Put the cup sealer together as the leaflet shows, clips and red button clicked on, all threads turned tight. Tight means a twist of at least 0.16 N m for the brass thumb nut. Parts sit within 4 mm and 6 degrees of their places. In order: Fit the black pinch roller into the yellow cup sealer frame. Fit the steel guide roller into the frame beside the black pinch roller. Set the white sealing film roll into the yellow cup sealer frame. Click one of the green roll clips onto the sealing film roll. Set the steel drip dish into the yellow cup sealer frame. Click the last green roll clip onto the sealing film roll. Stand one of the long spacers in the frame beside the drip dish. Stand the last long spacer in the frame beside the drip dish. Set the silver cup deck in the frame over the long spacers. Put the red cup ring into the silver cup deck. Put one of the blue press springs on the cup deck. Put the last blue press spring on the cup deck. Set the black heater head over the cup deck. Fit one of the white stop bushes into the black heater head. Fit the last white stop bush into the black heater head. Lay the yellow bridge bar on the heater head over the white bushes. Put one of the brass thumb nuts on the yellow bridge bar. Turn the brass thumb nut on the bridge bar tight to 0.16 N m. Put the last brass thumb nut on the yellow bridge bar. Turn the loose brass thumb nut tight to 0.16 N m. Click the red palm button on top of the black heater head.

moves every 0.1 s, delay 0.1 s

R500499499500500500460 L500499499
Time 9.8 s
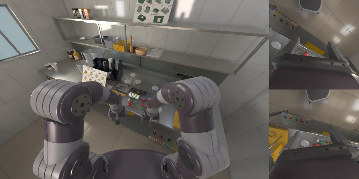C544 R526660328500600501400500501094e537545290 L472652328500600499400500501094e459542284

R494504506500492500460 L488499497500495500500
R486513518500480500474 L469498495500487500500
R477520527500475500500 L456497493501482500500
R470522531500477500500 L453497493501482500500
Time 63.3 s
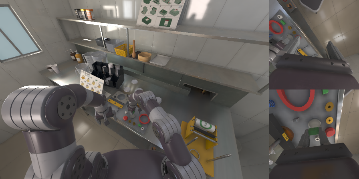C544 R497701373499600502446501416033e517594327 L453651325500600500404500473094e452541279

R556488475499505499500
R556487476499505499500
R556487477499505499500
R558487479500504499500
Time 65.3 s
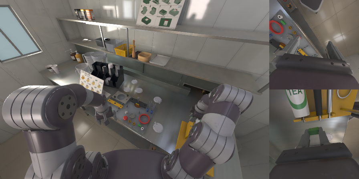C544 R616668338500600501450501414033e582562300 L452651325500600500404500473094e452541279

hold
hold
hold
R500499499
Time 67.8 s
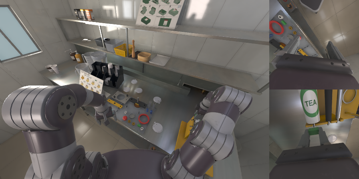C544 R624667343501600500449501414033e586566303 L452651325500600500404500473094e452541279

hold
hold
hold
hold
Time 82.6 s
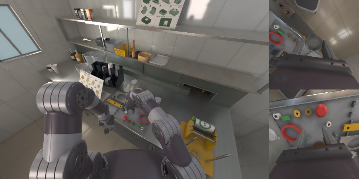C544 R489696372500600500412500547055e514593325 L453668321500600500400500490057e453548290

B468468500
B462463499
B462463499
B467468500
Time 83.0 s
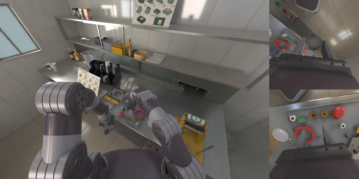C544 R490696372500600500412500547055e511593327 L453668321500600501400500490057e451547292

B476477500
L495502505 B488488500
hold
hold
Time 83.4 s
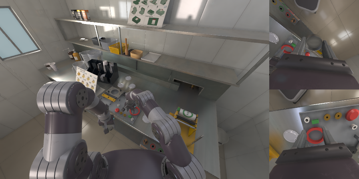C544 R488695374499600500412499547055e511594328 L452667323500600501400500490057e451548292

hold
hold
hold
hold
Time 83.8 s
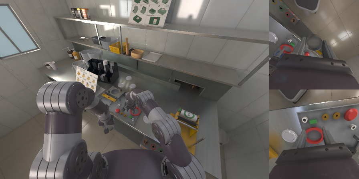C544 R489696373500600500412500547055e514594325 L453668322500600500401500490057e453548290

hold
hold
hold
R501522500501500500486
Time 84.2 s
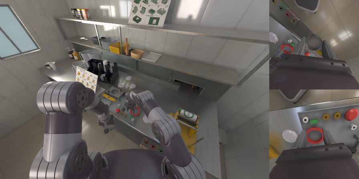C544 R489696373500600500412500547055e513594326 L453668322500600500400500490057e453548290

R501543500
R501546500
R501536500
R501526499
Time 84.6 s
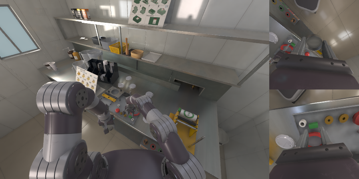C544 R489711373500600500412500547041e512605328 L453668322500600501400500490057e453548290

R500517499
R500507499
hold
R501499499
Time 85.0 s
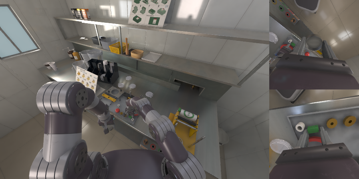C544 R489718373500600500412500547041e512612328 L453668322500600501400500490057e453548290

hold
R501499499500500500460
hold
hold
hold
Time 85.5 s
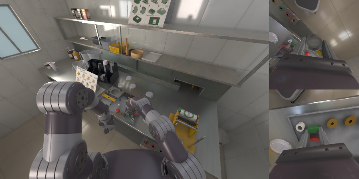C544 R489718373500600500412500547033e512612328 L453668322500600500400500490057e453548290

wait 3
R500486499
R502472499
R509461498500502500500
R519456497500504500500
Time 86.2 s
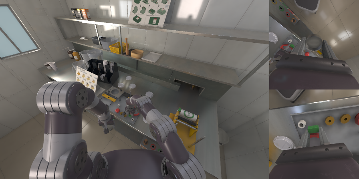C544 R490710373500600501412499547033e512607328 L453668322500600500400500490057e453548290

R532457496500508500500
R545461495499512500500
R550464495499513499500
R551463495499513499500
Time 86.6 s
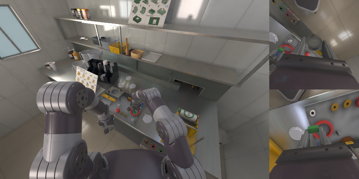C544 R502695372499600501417498556033e520588326 L453668322500600500401500490057e453548290

R552463495499513499500
R550464495499513499500
R551464495500514499500
R552467495500514499500
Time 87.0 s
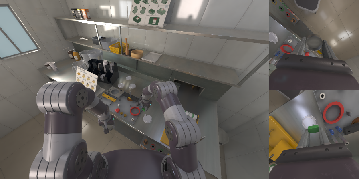C544 R525678370499600501431499573033e533573321 L453668322500600500401500490057e452548290

R556476496499517500500
R559486497499520500500
R561494498500522499500
R562498495500523499500
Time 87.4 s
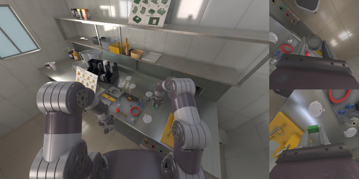C544 R549669369499600501453499588033e547566317 L453668322500600501401500490057e452548290

R561499491500524499500
R561499488500524499500
R560499484500523499500
R560500481500523499500
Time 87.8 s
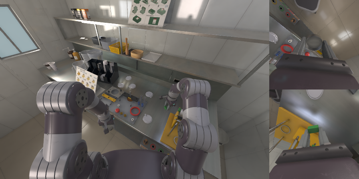C544 R571669366499600501481499598033e560565315 L453668322500600500401500490057e452548290

R559499479500522499500
R558498479499520499500
R559498480499519499500
R560498481500518499500
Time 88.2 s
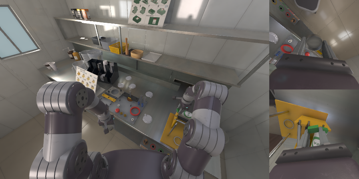C544 R600669357499600501516499599033e573566311 L453668322500600501400500490057e452548290

R559497481500517499500
R559497481500516499500
R559497481500516499500
R556497482500516499500
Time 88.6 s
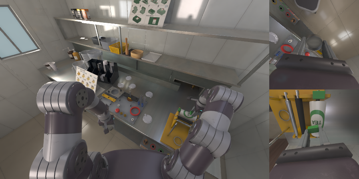C544 R625668349499600501540500592033e586570307 L453668322500600501400500490057e452548290

R537498487500511499500
R518499493500505498500
R505498497
hold
